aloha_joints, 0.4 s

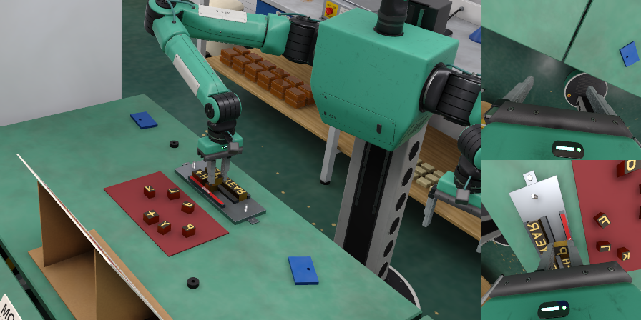R joints 101 49 -115 123 -93 72 3, 467 -207 69, 0 1 -100, 94 -34 -1, 27. L joints 113 78 -100 116 -80 99 -141, 467 424 232, 0 0 -100, 0 -100 0, 110. Torso joints 586. Base. Camera 1671 721 1055, -70 -50 -52, -62 78 9
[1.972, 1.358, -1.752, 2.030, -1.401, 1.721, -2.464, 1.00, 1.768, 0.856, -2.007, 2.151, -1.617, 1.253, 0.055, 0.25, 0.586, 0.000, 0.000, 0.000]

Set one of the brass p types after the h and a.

[1.973, 1.358, -1.751, 2.029, -1.400, 1.723, -2.464, 1.00, 1.758, 0.847, -2.006, 2.151, -1.626, 1.250, -0.039, 0.00, 0.586, 0.000, 0.000, 0.000]
